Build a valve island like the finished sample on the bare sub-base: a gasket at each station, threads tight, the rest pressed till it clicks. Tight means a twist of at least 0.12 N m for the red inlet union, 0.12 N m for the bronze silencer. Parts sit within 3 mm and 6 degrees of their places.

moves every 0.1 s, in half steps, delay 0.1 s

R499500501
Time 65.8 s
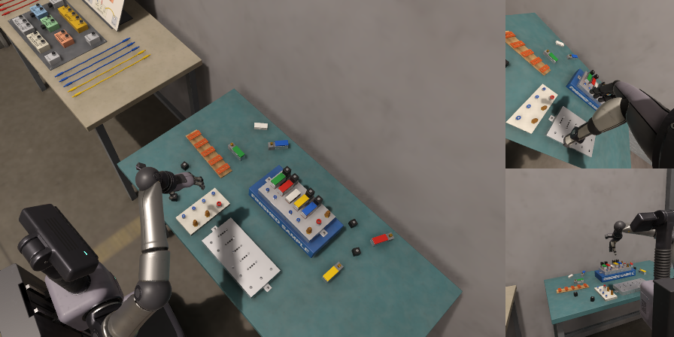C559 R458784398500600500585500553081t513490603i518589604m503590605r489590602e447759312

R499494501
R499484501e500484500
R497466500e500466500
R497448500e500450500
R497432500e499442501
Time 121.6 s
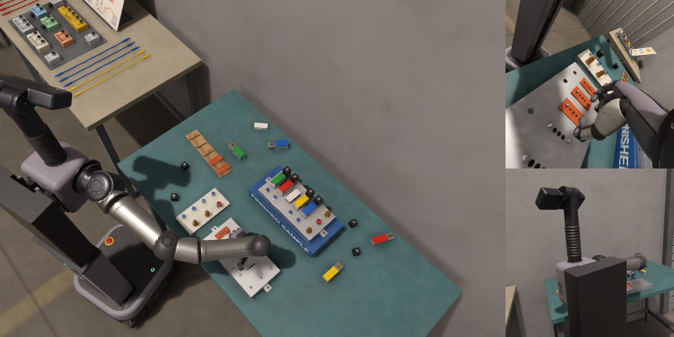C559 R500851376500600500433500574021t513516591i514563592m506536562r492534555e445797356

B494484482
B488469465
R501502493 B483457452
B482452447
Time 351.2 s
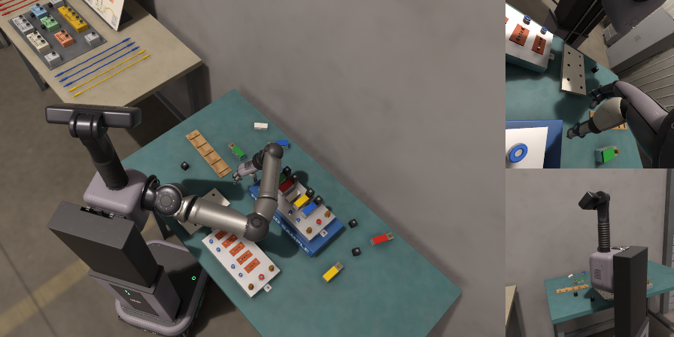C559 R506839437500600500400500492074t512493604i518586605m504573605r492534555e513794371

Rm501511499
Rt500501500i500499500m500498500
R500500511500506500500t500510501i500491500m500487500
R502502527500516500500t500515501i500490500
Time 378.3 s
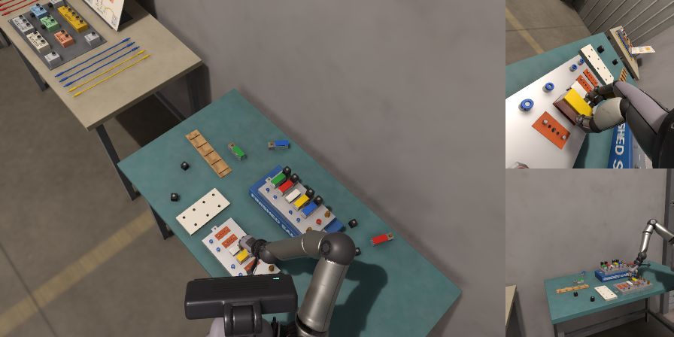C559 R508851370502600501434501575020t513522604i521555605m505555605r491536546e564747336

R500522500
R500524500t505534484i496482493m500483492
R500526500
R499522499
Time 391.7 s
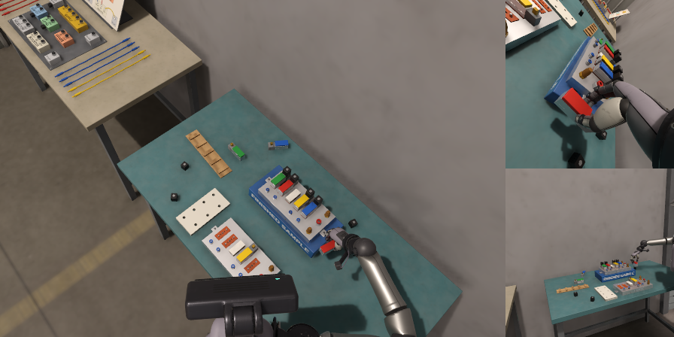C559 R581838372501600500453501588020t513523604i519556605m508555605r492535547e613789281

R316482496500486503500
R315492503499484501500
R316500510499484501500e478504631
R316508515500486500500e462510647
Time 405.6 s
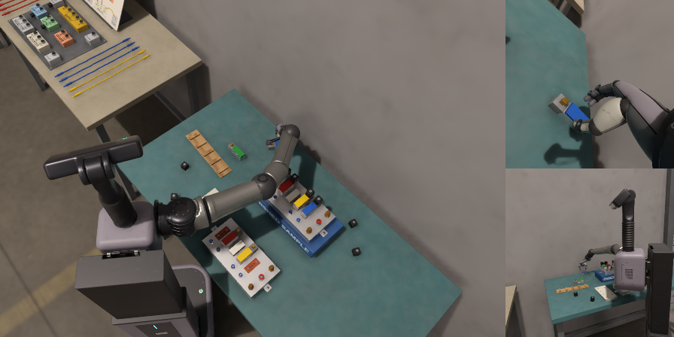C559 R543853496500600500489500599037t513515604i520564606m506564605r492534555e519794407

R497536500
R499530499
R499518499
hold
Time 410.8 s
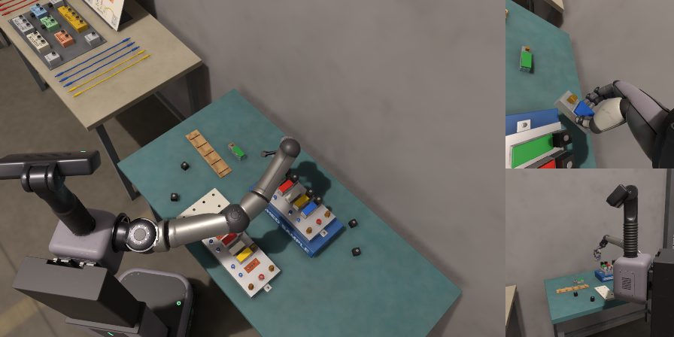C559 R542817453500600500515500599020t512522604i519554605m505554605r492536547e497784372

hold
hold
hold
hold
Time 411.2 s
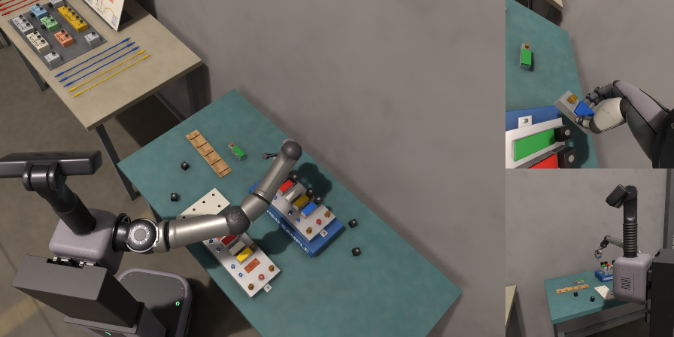C559 R543818454500600500515500599020t512522604i519554605m505554605r492536547e497784372

hold
hold
hold
hold
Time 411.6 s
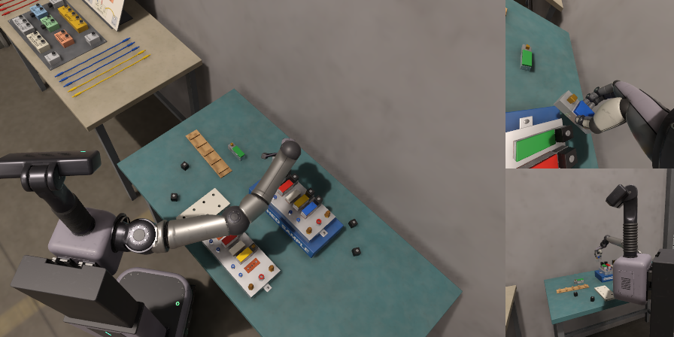C559 R543818453500600500515500599020t512522604i519554605m505554605r492536547e497784371

hold
R493498487500508500500
R491500472500518500500
R485506447500536500500
R477508426500552500500
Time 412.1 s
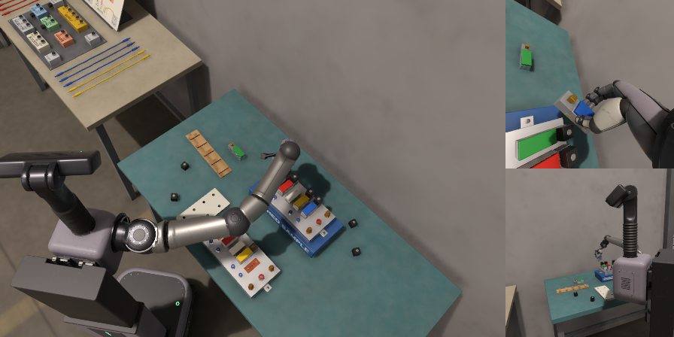C559 R542818452500600500519500598020t512522604i519554605m505554605r492536547e498785366

R470514407500564500500
R467516399501572499500
R465520395501576499500
R465522392503578500500
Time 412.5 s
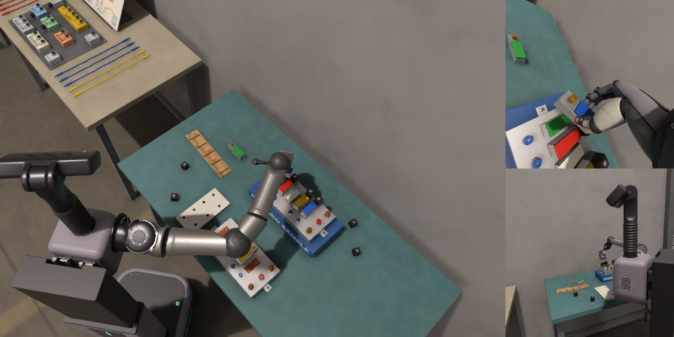C559 R539820440500600499545501589020t512522604i519554605m505554605r492536547e498789353

R465524392501578501500
R465526392501578501500
R465526392500578500500
R466526390500578500500
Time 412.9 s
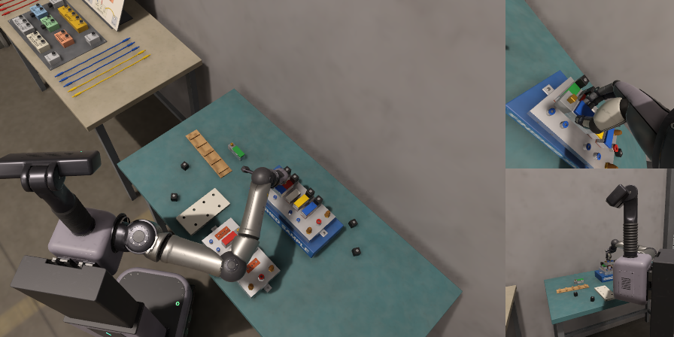C559 R533825422500600500580500560020t512522604i519554605m505554605r492536547e493795334

R466526390500578500500
R466526390500580500500
R466528390499580501500e469506443
R465528392499580501500
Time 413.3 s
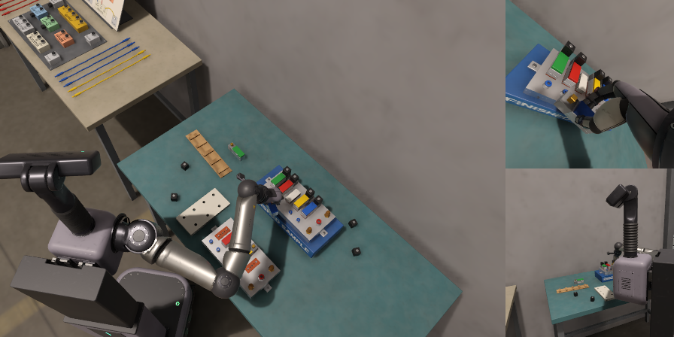C559 R529828407500600501596499529020t512522604i519554605m505554605r492536547e490798327

R466528390499578501500
R466528390499578501500
R466528390499578501500
R465530392499578501500e468490458
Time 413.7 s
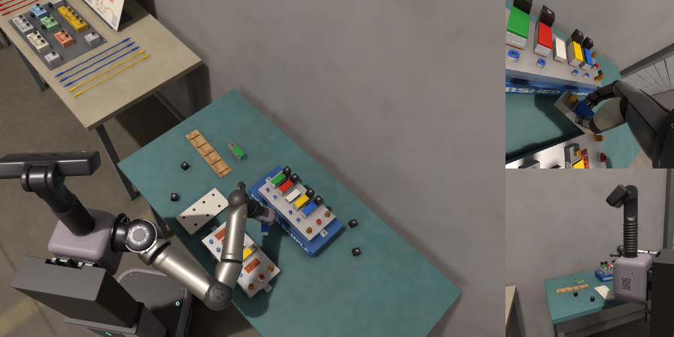C559 R524833389500600501599500483020t512522604i519554605m505554605r492536547e483799317

R465532392499580501500e468472455
R466536393499578501500e469454460
R468542400497572500500e472446462
R474548411497564500500e480444472
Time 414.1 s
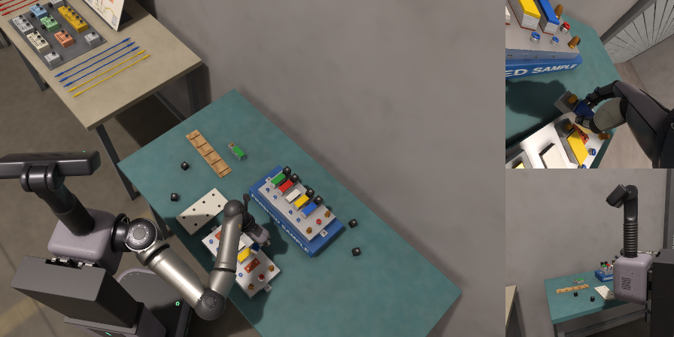C559 R519838374500600501586501449020t512522604i519554605m505554605r492536547e479796312

R480550437497546500500e488448486
R488546461499530501500e499452499
R493532482e503464503
R496518493500508500500
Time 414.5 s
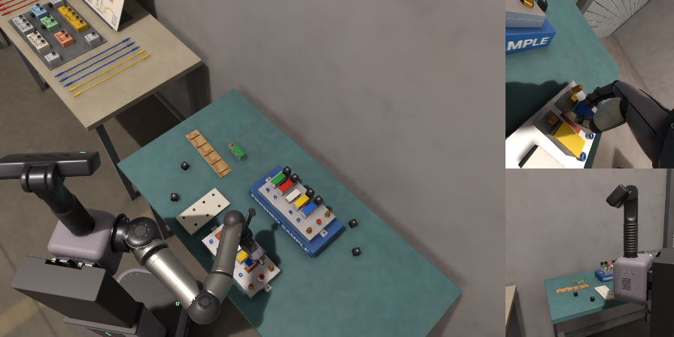C559 R516845363500600500569500427020t512522604i519554605m505554605r492536547e477788309

hold
hold
hold
hold
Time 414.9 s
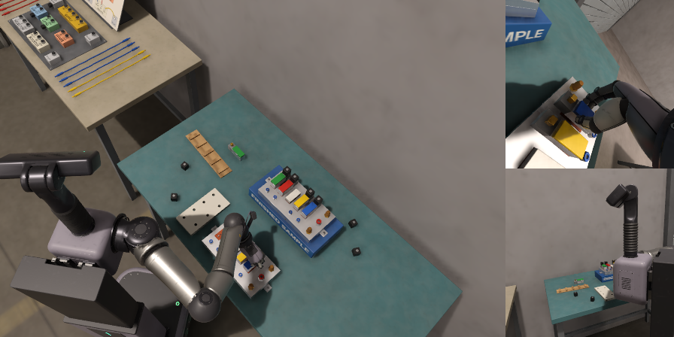C559 R515848362500600500566500425020t512522604i519554605m505554605r492536547e477785309

hold
hold
hold
R499498504
Rt503533485m500485494
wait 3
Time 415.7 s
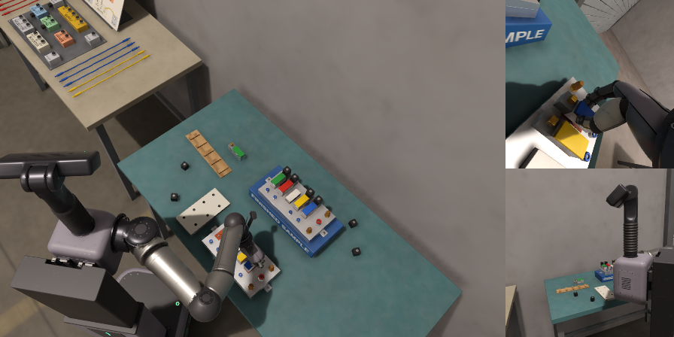C559 R516848362500600500566500425020t510522604i519554605m506555605r492536547e477786310

R500498500500504500500
R500500500499508499500
R500504500t507533485m498484492
R500508500499506499500
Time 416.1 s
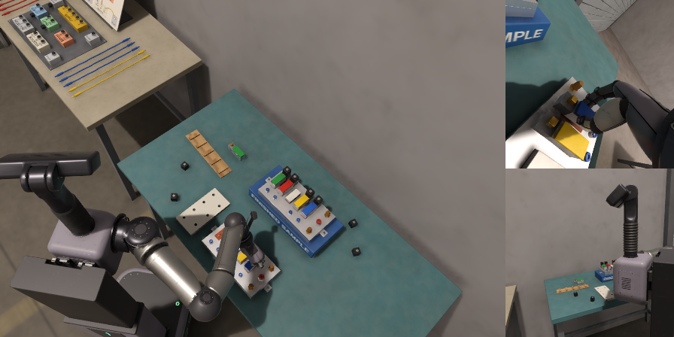C559 R516848362500600500564500423020t510522604i519554605m506555606r492536547e478786310

R499510501
R499512501
R499514501
R499516501
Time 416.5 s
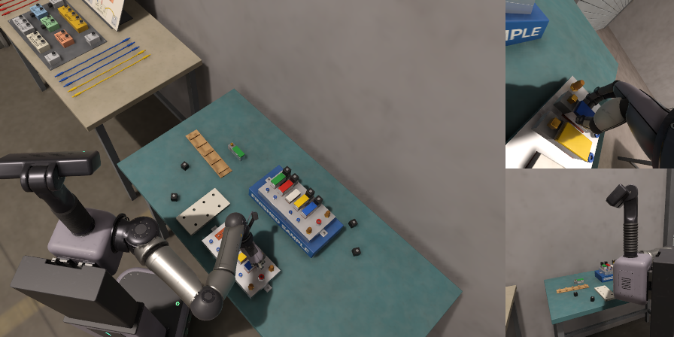C559 R516850362501600500563499422020t512522604i519554605m505555605r492536547e479786311

R499518501
R499522501
R499524501
R499524501
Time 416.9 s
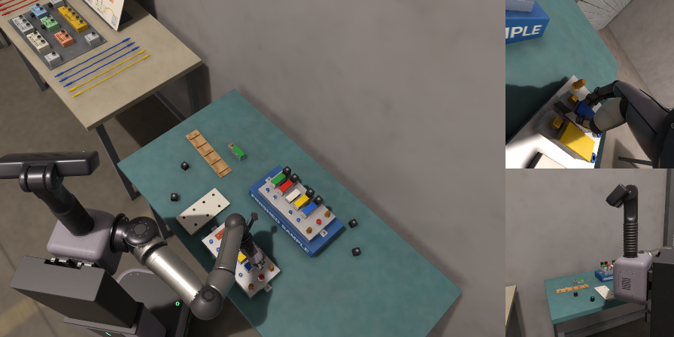C559 R516851362501600500563499422020t512522604i519554605m505555605r492536547e479786311

R499520501
hold
R499510501
R499504501
R499496501
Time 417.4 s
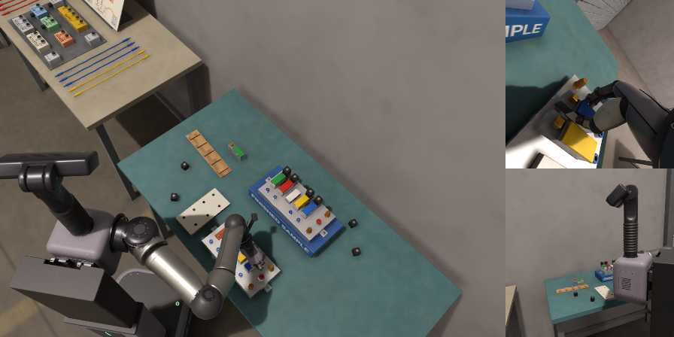C559 R516852362502600500563499422020t512522604i519554605m505554604r492536547e479786312

R499492501
R499490501
hold
hold
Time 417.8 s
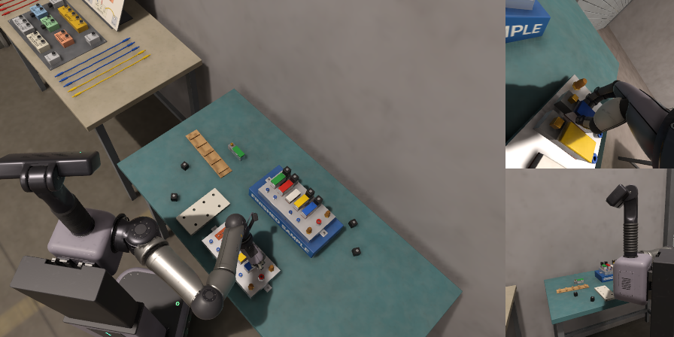C559 R516852362501600500563499422020t512522604i519554605m505555604r492536547e479786311

hold
hold
R496498502
hold
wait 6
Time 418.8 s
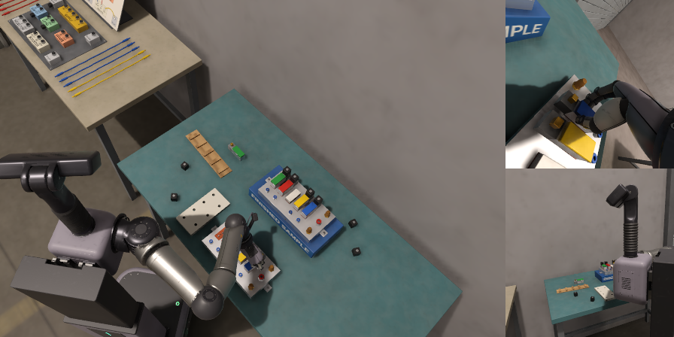C559 R516852362501600500563499422021t512522604i519554606m505555605r492536547e479786311

R499498501t503524492i499487496m499489496
Rt501507498i500496499m500497499
Rt500499500i500501500m500501500
Rt500498500i499502500m500502500
Rt500497500i499503500m500503500
Rt500496500i500505500m500504500
Rt501497500i500505500m500505500r500499504
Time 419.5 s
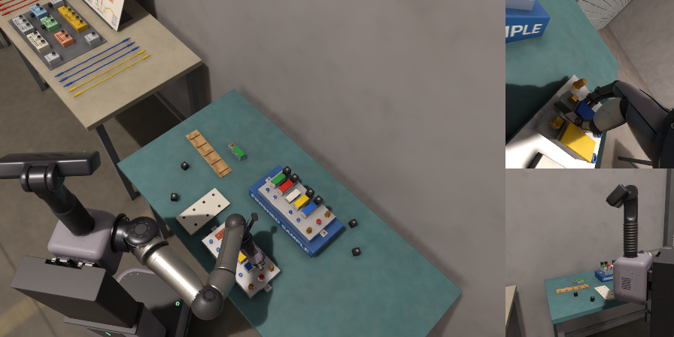C559 R516852362501600500563499422028t512518604i519558606m505558605r492536547e479786311

Rt501498500i501504500m500503500
R499496501r500500505
R497482503r500499505
R499468501501500501500
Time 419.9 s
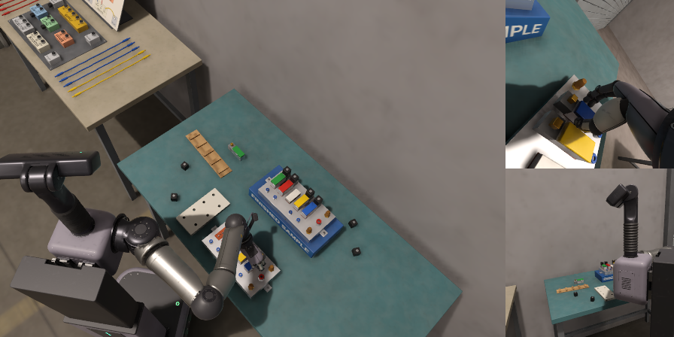C559 R516851362501600500563499422032t512517604i520562606m505561605r492535552e479786311

R499458501t500500501r500499503e493486496
R499456501t500501500e494474497
R499466501e499474504
Ri500499500
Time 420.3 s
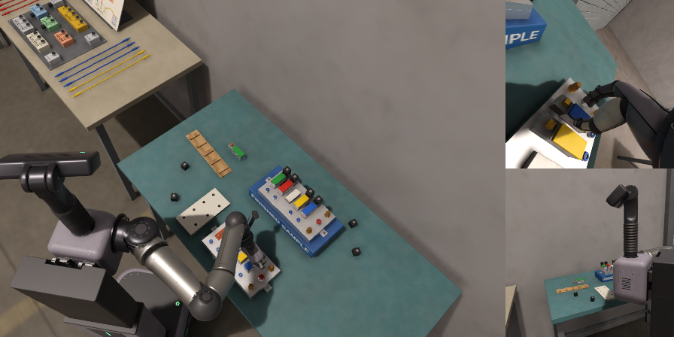C559 R516845362500600500563500422032t513517604i520562606m505561605r492534555e478783310

hold
hold
hold
hold
B505499503
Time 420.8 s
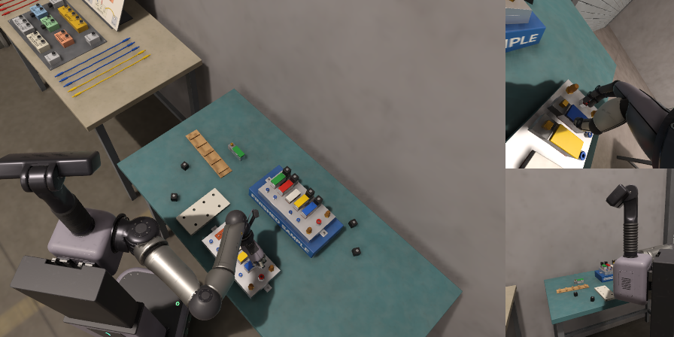C559 R516844362500600500563500422031t513518604i520561606m505561605r492534555e478782310

B517497510
B533494519
B547492527
B555491532
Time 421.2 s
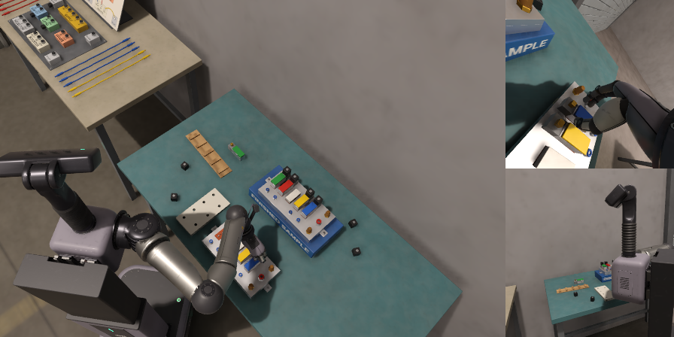C559 R517844370500600501565501424031t513518604i520561606m505561605r492534555e481782319

B555492533
B548493529
R494496494 B535494521
B519497511
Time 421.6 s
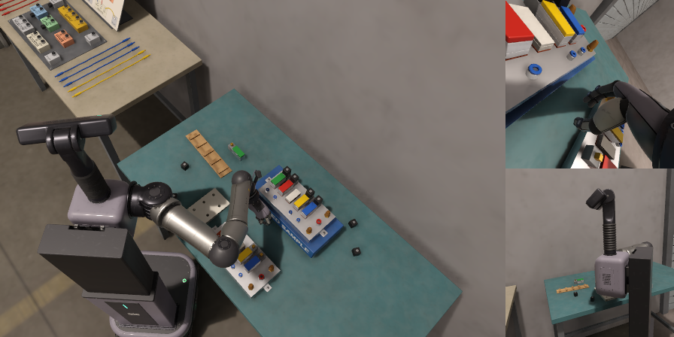C559 R522844404500600500571500430031t513518604i520561606m505561605r492534555e489782348

hold
hold
R497496494500500500500
hold
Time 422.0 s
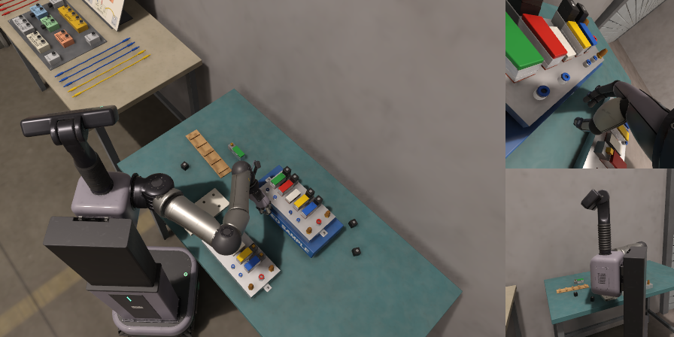C559 R522844410500600501573500431031t513518604i520561606m505561605r492534555e491782355

R500500506
hold
hold
R497494506500490500500t500498500i500502499m500501500
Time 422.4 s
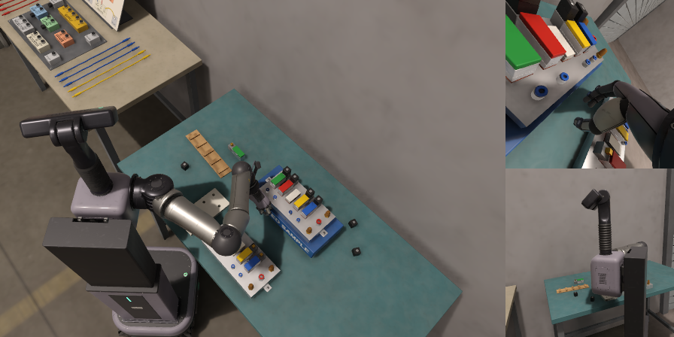C559 R522844411500600500573500431031t513518604i520561606m505561605r492534555e491782355

R497490514500480500500t500497500i500503499m500502500
R499484527500462500500i500503500
R498476537500446500500
R498472545500432500500
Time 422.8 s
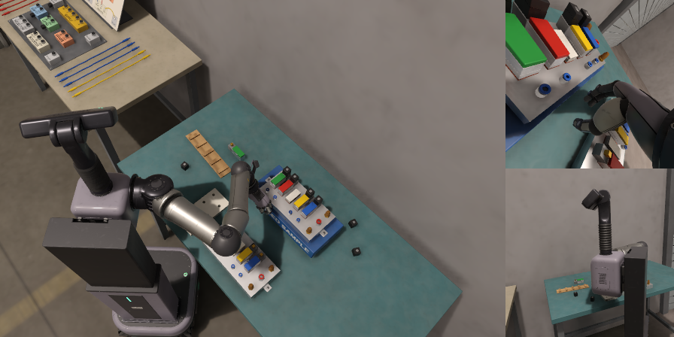C559 R522843413500600500580500440036t512515604i520564605m505563605r492534555e490781354

R497468550500424500500
R497468552500420500500
R496466551501420499500
R494468552501418499500
